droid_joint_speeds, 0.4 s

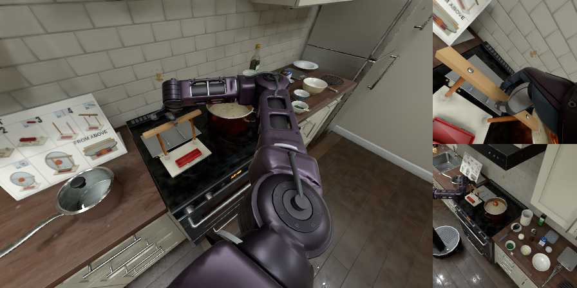R joints 97 68 -99 110 54 -72 63, 525 -326 199, 2 -11 -99, 96 -29 5, 18, tips 12 23 105, 21 53 106, 5 54 105, -9 36 48, -17 33 45. Torso joints 774. Base. Camera 99 -66 579, 41 -53 -74, -79 -61 0

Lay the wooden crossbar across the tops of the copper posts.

[0.00, 0.00, 0.00, 0.00, 0.00, 0.00, 0.00, 0.52, -0.002, -0.041, 0.004, 0.000, 0.043, 0.000, 0.000, 0.035, 0.002, 0.000, -0.002, 0.007, -0.003, 0.001, 0.001, 0.000, 0.000, 0.000, 0.000]
